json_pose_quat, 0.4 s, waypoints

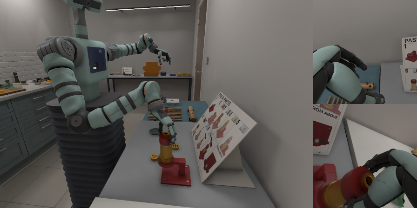R 477 -299 183, 0 -1 -100, 67 -74 1, 61, tips 13 2 104, 18 76 106, 3 76 105. L 437 201 441, 24 -43 -87, -87 -50 0, 34, tips 13 -7 105, 13 -71 105, 5 -36 62. Base. Camera 509 -828 499, -12 94 -32, 99 13 -2
{"right": {"position": [0.477, -0.299, 0.183], "rotation": [0.007, 0.932, 0.361, -0.001], "gripper": 0.061, "thumb": [0.013, 0.002, 0.104], "index": [0.018, 0.076, 0.106], "middle": [0.003, 0.076, 0.105]}, "left": {"position": [0.437, 0.201, 0.441], "rotation": [0.130, 0.837, -0.484, 0.221], "gripper": 0.034, "thumb": [0.013, -0.007, 0.105], "index": [0.013, -0.071, 0.105], "middle": [0.005, -0.036, 0.062]}, "base": [0.000, 0.000, 0.000]}

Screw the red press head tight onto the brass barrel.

{"right": {"position": [0.476, -0.299, 0.182], "rotation": [-0.004, 0.701, 0.713, -0.001], "gripper": 0.062, "thumb": [0.013, 0.003, 0.104], "index": [0.018, 0.077, 0.106], "middle": [0.003, 0.077, 0.105]}, "left": {"position": [0.438, 0.201, 0.441], "rotation": [0.130, 0.836, -0.484, 0.222], "gripper": 0.035, "middle": [0.005, -0.037, 0.061]}, "base": [0.000, 0.001, 0.000]}
